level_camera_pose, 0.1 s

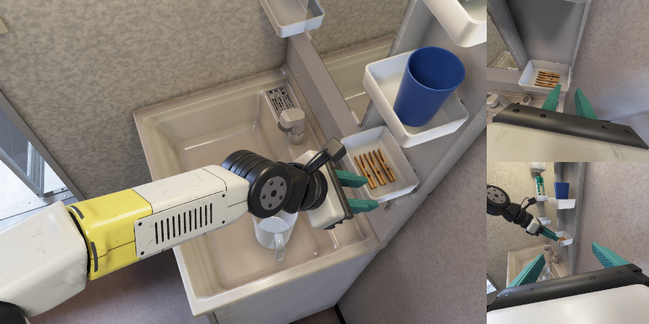R 216 631 54, 18 29 94, 97 -24 -11, 110. L 193 720 318, 71 66 23, 27 4 -96, 34. Camera 1915, -1 88 47, 100 1 0
R554658263518529594597476489110 L548680330571566523527504404034

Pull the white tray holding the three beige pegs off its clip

R554658263517528594597476489110 L552682330569566529532508406034
